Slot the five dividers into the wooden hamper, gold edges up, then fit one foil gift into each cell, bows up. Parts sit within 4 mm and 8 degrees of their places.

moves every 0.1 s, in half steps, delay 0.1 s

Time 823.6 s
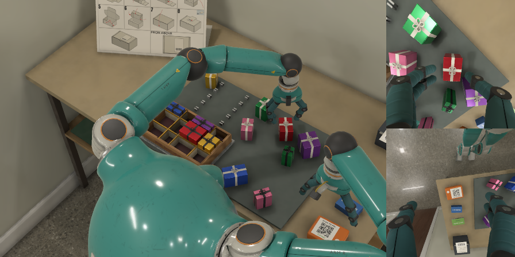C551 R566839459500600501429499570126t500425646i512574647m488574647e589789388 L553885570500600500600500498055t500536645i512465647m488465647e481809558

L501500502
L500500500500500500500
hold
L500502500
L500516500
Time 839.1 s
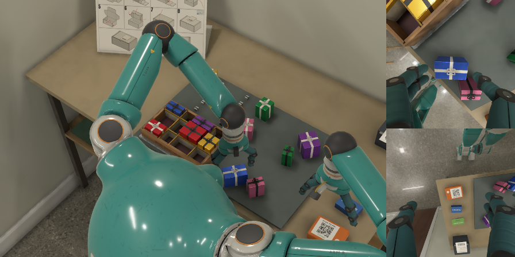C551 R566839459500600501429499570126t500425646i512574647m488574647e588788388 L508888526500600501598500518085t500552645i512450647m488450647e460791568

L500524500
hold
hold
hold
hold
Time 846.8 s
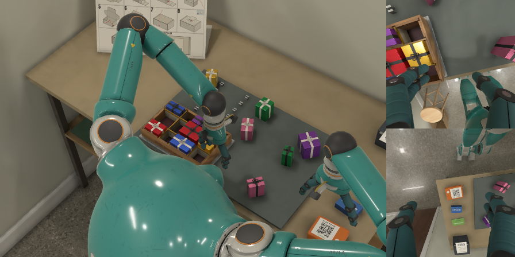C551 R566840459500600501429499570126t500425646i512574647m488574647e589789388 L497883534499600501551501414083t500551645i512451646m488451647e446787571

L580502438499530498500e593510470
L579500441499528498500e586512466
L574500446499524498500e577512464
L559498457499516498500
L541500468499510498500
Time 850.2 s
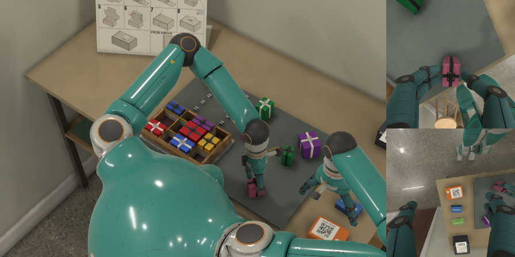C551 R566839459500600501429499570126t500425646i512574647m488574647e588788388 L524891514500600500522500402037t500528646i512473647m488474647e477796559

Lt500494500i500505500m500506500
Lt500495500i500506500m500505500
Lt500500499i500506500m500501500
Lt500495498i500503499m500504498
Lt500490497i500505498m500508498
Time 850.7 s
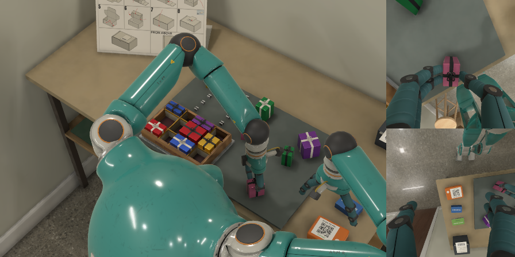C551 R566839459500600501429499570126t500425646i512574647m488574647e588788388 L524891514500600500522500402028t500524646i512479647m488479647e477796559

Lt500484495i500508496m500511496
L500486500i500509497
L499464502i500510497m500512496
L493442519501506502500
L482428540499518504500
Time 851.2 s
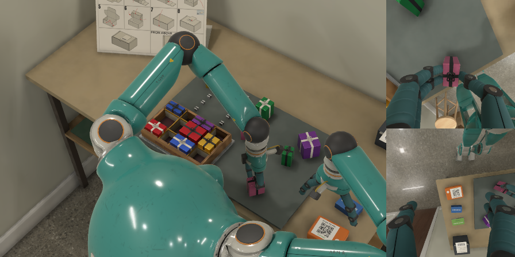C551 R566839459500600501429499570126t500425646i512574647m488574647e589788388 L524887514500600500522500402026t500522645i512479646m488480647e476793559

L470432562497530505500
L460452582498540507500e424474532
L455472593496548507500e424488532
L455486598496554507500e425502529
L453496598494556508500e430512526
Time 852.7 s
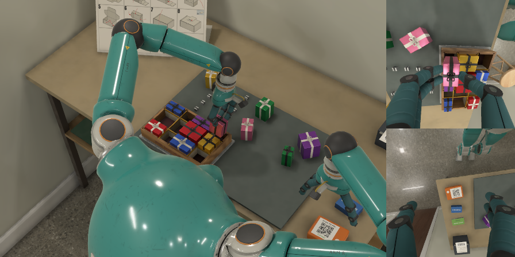C551 R566839459500600501429499570126t500425646i512574647m488574647e589788388 L500877565486599496437488423026t500522645i512479646m488480647e438793574

L499508498
L499514498499502498500
L499514498
L502510499
L504508499
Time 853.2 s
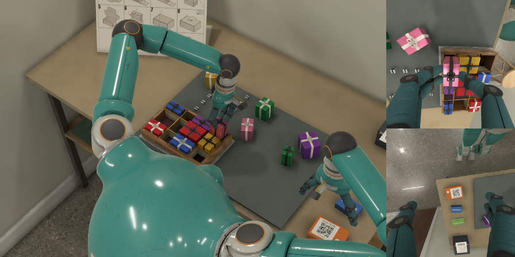C551 R566839459500600501429499570126t500425646i512574647m488574647e589788388 L499880565487599496436488424026t500522645i512479646m488480647e438794574

L506506500
L502506501501500496500
L496508499502500491500e484494500
L489510497504500484500
L486514496507500479500
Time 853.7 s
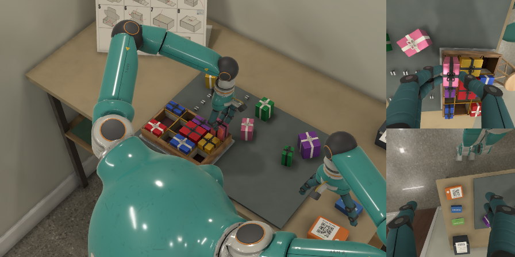C551 R566839459500600501429499570126t500425646i512574647m488574647e589788388 L500882565491600497436492424026t500522645i512479646m488480647e438794574

L488518495504500484500
L493520498502500493500
L498520501
L500518500
L500512500
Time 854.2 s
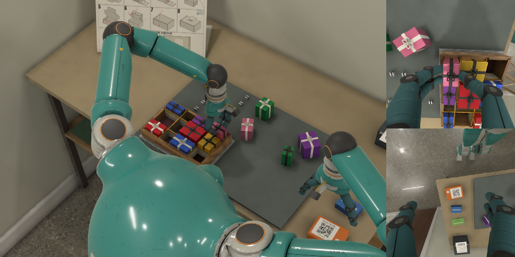C551 R566839459500600501429499570126t500425646i512574647m488574647e589788388 L498887564500600500435500424026t500522645i512479646m488480647e431795575

L500506500
hold
hold
Lt500490497i500507498m500509498
L500498500t500496499i500503499m500503499
Lt500501500i500499500m500499500
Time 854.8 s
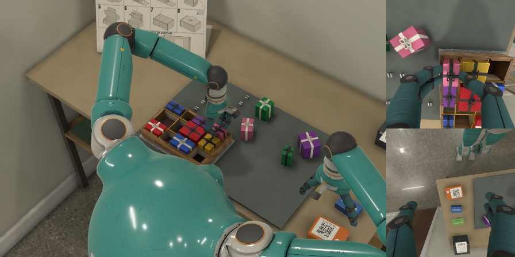C551 R566839459500600501429499570126t500425646i512574647m488574647e589788388 L498888564500600500435500424026t500522645i512479647m488479647e432796575

L502494499t500502500i500498500m500498500
L506482498500498500500t500503500i500497500m500497500
L518470497500494500500t500504500i500496500m500496500
L551478490500484500500t500509500i500490500m500490500
L585492485500476500500
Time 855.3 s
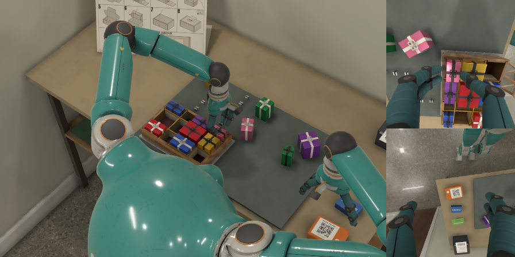C551 R566839459500600501429499570126t500425646i512574647m488574647e589788388 L501884564500600500438500421035t500527646i512475647m488475647e432795574

L599500483500470500500e596508488
L603500482500464500500
L603500482502460499500
L601500482501458498500
L601500482501458498500
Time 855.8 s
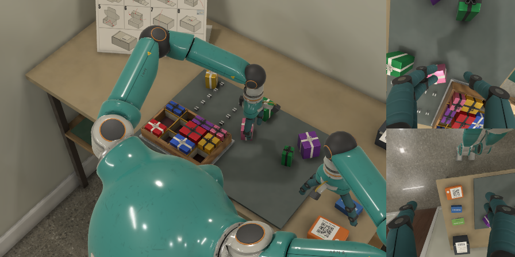C551 R566839459500600501429499570126t500425646i512574647m488574647e589788388 L528883559500600500466500406050t500534646i512467647m488467647e457797570

L601502482500458500500
L603500482500458500500
L601500482501460498500
L599500483501466498500
L595502484502472499500
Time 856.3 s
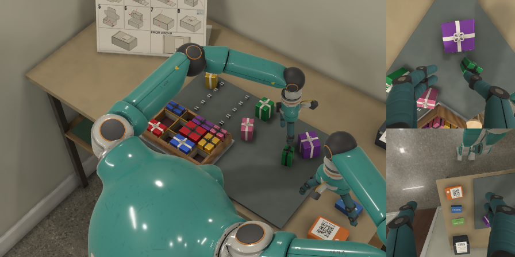C551 R566839459500600501429499570126t500425646i512574647m488574647e589788388 L555883554500600500504500400050t500534646i512467647m488467647e481804558

L576504489502480499500
L552504492502488499500
L527502499
L508500500501498498500
hold
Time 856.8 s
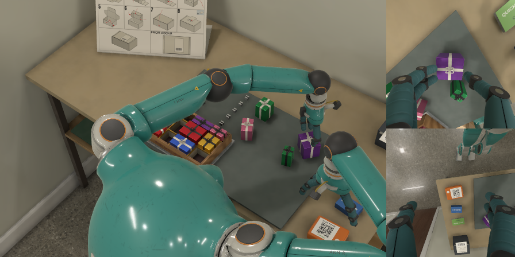C551 R566839459500600501429499570126t500425646i512574647m488574647e589788388 L570884551500600500517500401050t500534646i512467647m488467647e497812540

hold
hold
hold
L501500502
hold
L500502500
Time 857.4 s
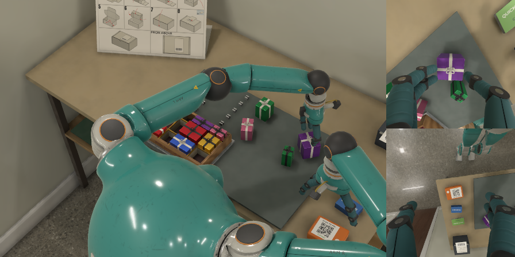C551 R566839459500600501429499570126t500425646i512574647m488574647e589788388 L570884551500600500518500402050t500534646i512467647m488467647e497812541

hold
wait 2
Lt500508500i500492500m500492500
Lt500512500i500489500m500488500
Li500490500
hold
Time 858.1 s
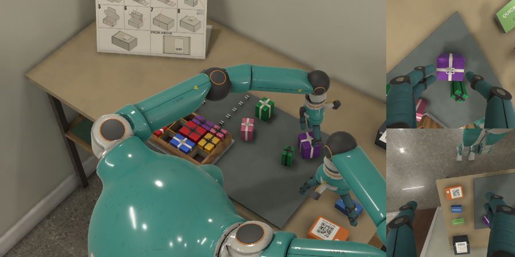C551 R566839459500600501429499570126t500425646i512574647m488574647e589788388 L570884551500600500518500402062t500540646i512461647m488461647e497812540

hold
hold
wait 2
L500510500
L501524502
L501534502
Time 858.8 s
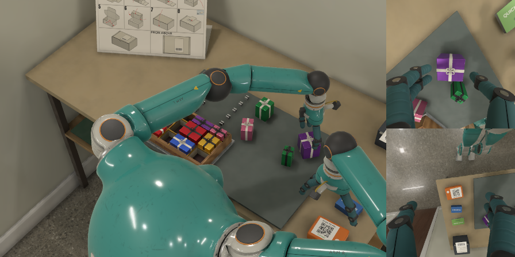C551 R566839459500600501429499570126t500425646i512574647m488574647e589788388 L570886551500600500518500402073t500546646i512456647m488456647e497812540

L501534502501498502500
L500526500
hold
hold
L498500501
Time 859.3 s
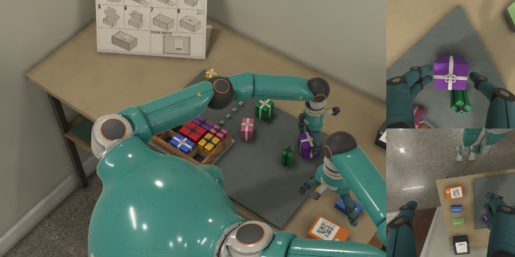C551 R566839459500600501429499570126t500425646i512574647m488574647e589788388 L570892551500600500518501402073t500546646i512456647m488456647e499817537

hold
hold
Lt500495500i500505500m500504500
hold
Li500505500
Lt500495500i500505500m500504500
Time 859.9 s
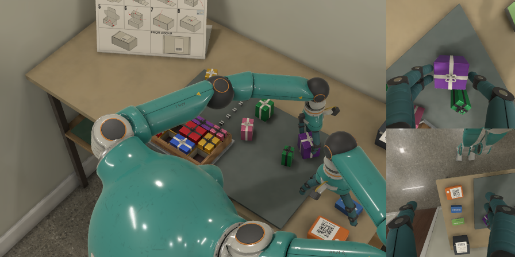C551 R566839459500600501429499570126t500425646i512574647m488574647e589788388 L570892551500600500518501402065t500541646i512460647m488459647e498817538

Lt500495500i500505500m500505500
Lt500495500i500505500
Lt500500499i500501500m500505500
Lm500505500
Lt500497499i500502499m500502499
Lt500490499i500506499m500504499
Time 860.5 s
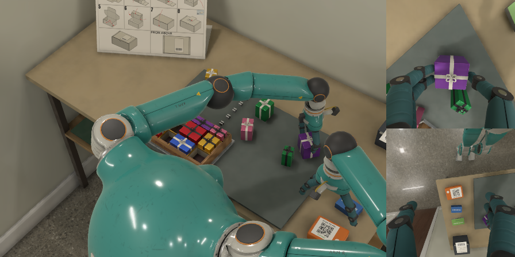C551 R566839459500600501429499570126t500425646i512574647m488574647e589788388 L570892552500600501518501402059t500540645i512463647m488464647e498817538

Lt500485498i500509498m500507498
Lt500485497i500510498m500510498
L500486500t500486497i500512498m500511498
L500462500
L495434504t500487498
L487412504
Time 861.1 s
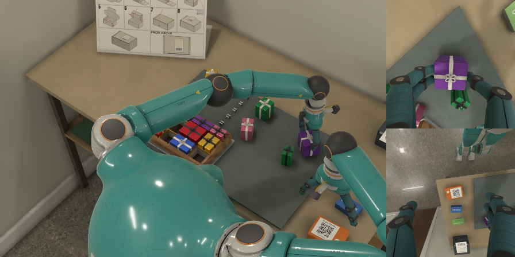C551 R566839459500600501429499570126t500425646i512574647m488574647e589788388 L570888552500600501518501402054t500536645i512465646m488465646e498815539

L463416510498496501500
L434442518498490499500e431432573
L410472527496488499500
L398488530496486501500
L395498531496484501500
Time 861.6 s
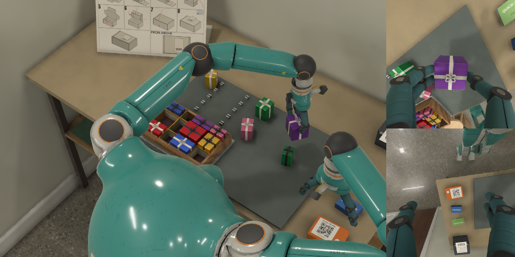C551 R566839459500600501429499570126t500425646i512574647m488574647e588788388 L557871555501600500524500403054t500536645i512465646m488465646e483798555

L394500529496482501500
L394500529494480502500
L395500531494480502500
L395500531494480502500e402480527
L396500531494478502500
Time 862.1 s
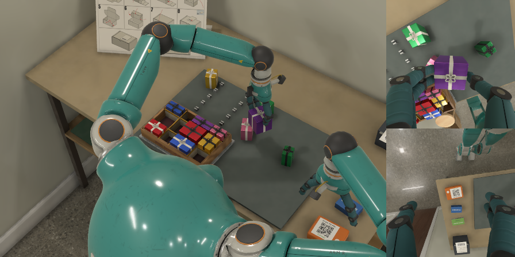C551 R566839459500600501429499570126t500425646i512574647m488574647e588788388 L528871564501600496540496408054t500536645i512465646m488465646e456792569

L396498531494478502500
L395502531495478504500
L395498531497478503500
L395498531497478503500
L395500531495480504500
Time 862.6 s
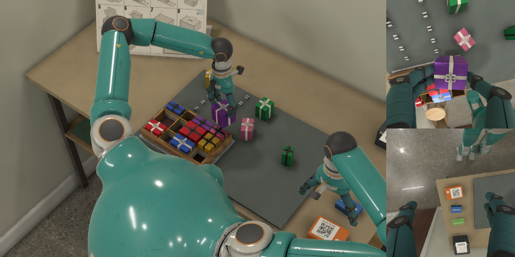C551 R566839459500600501429499570126t500425646i512574647m488574647e588788388 L503871571501600492556493418054t500536645i512465646m488465646e429789573

L396500531495482504500e410492483
L396500531496482501500e411492477
L396498531496482501500e413496472
L396502529497484503500
L400510528499488502500
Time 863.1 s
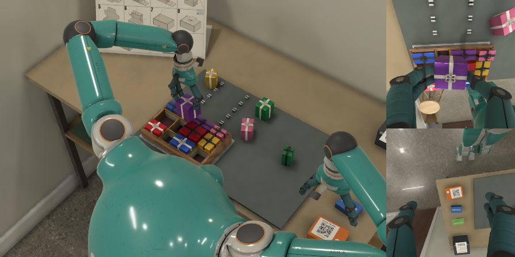C551 R566839459500600501429499570126t500425646i512574647m488574647e589788388 L472871581501599488572491431054t500536645i512465646m488465646e403788568

L421526522499492502500
L458536514499494502500
L487534506
L498518501
hold
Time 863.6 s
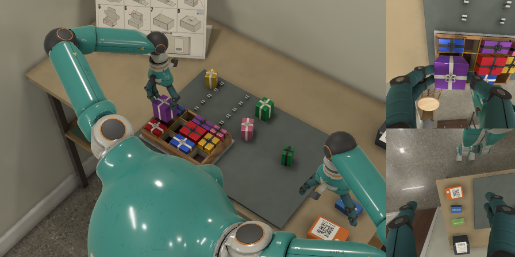C551 R566839459500600501429499570126t500425646i512574647m488574647e588788388 L455878585501599487577491437054t500536645i512465646m488465646e393790564

hold
hold
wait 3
L500498500
hold
hold
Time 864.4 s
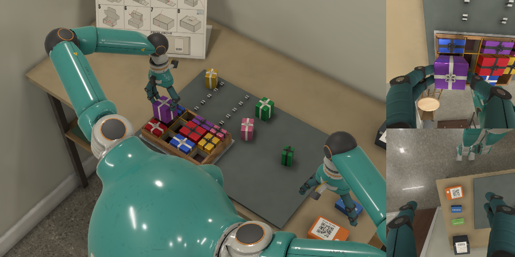C551 R566839459500600501429499570126t500425646i512574647m488574647e588788388 L455878585500599487577491437054t500536645i512465646m488465646e393790564

hold
L502504499498500501500
L504508499
L502512499
L501512502
L499508504
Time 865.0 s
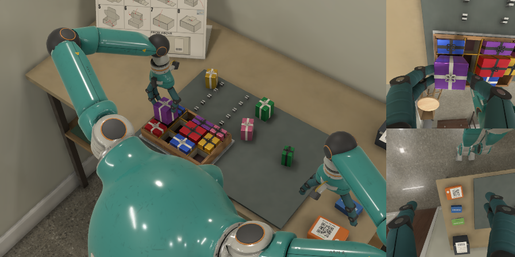C551 R566839459500600501429499570126t500425646i512574647m488574647e588788388 L456880585500599486577491437054t500536645i512465646m488465646e394790565

L500504506
L499506502504500501500
L501508496509500502500
L501512489515500500500
L501516487519500501500
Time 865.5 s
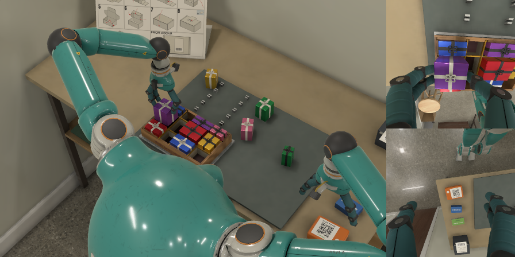C551 R566839459500600501429499570126t500425646i512574647m488574647e588788388 L456882586499600491577494437054t500536645i512465646m488465646e395791565

L501526489515500500500
L500532494
L499528498502500499500
L500518500
L499510498
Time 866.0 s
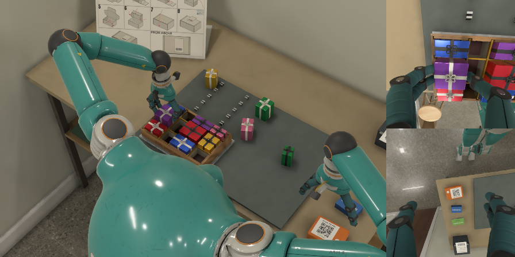C551 R566839459500600501429499570126t500425646i512574647m488574647e588788388 L456889584499600499577500436054t500536645i512465646m488465646e395792565

L500506500
hold
hold
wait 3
L498500499
hold
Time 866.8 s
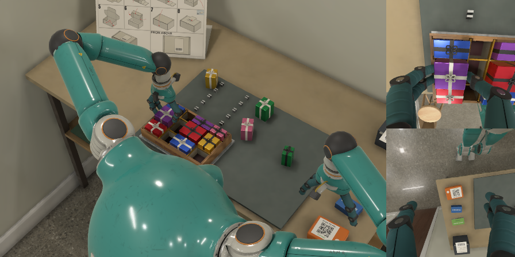C551 R566839459500600501429499570126t500425646i512574647m488574647e588788388 L456890584500600500577500436054t500536645i512465646m488465646e395793566

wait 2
L500498500t500493499i500506499m500505499
Lt500499500i500501500m500501500
L502496499t500501500i500498500m500498500
L502494499t500502500i500497500m500497500
L502476499t500503500i500496500m500496500
L508460498500502500500t500507500i500493500m500494500
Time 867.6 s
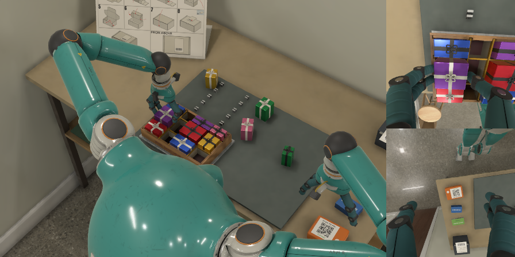C551 R566839459500600501429499570126t500425646i512574647m488574647e588788388 L455890584500600500577500436059t500538645i512462646m488462647e395792565

L538460494500512500500i500495500e518486505
L572470488500524500500t500504500e550492522
L591484485501536502500e575496531
L598496481498546501500
L601498482500552500500
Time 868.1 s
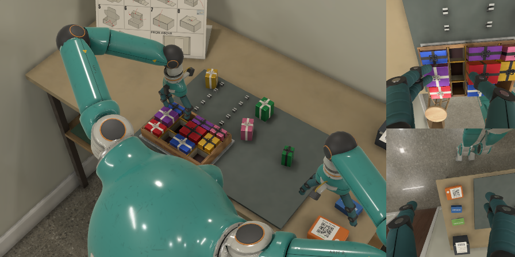C551 R566840459500600501429499570126t500425646i512574647m488574647e589788388 L468881581499600500565500424070t500544645i512457646m488457647e403790568

L599500483500554500500
L598500481499556498500
L598502481499558498500
L599502483501556498500e592510503
L599504483502550499500
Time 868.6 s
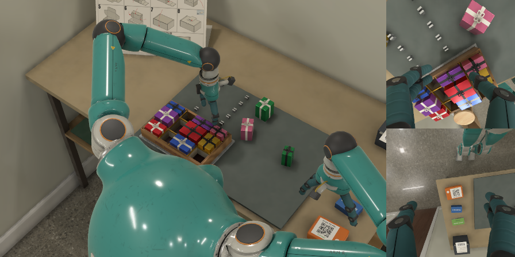C551 R566839459500600501429499570126t500425646i512574647m488574647e589788388 L495881576499600500520500402070t500544645i512457646m488457647e427793574

L599506483502542499500
L590514481500534500500
L567516488499522498500
L543516492
L520512497501502498500
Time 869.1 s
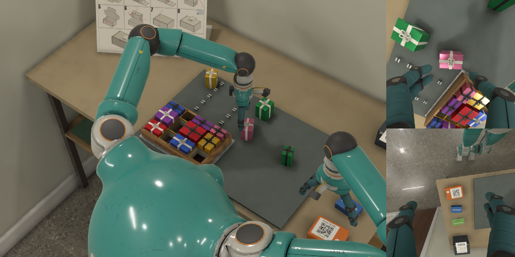C551 R566839459500600501429499570126t500425646i512574647m488574647e588788388 L519884572499600500484500401070t500544645i512457646m488457647e450798572

hold
hold
hold
hold
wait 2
L501502502
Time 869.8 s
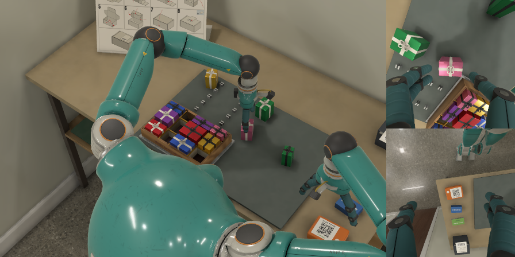C551 R566839459500600501429499570126t500425646i512574647m488574647e588788388 L522885571500600501483501401070t500544645i512457646m488457647e452799572

hold
L500500500
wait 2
L500516500
L502530499
L500536500498500501500
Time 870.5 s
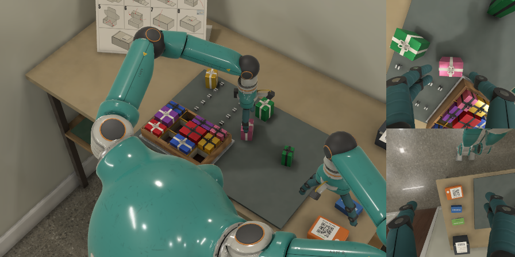C551 R566839459500600501429499570126t500425646i512574647m488574647e588788388 L522886572501600501483501401070t500544645i512457646m488457647e452800572

L502528499
L500518500
hold
L500500500
hold
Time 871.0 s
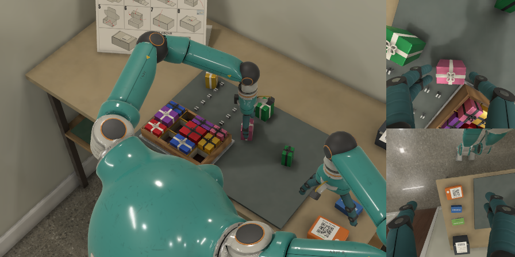C551 R566839459500600501429499570126t500425646i512574647m488574647e588788388 L522893572500600500483500401070t500544645i512457646m488457647e454804572

Lt500496500i500504500m500504500
Lt500495500i500505500m500505500
Lt500495500i500505500m500505500
Lt500495500i500505500m500505500
Lt500495500i500505500m500505500
Lt500495500i500505500m500505500
